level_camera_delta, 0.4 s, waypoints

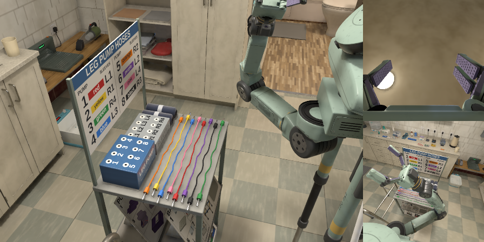R 227 186 791, -9 -71 -70, 98 7 -19, 120. Camera 858, 0 60 80, 100 1 0

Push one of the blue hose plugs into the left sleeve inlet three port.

R442579461544512480460
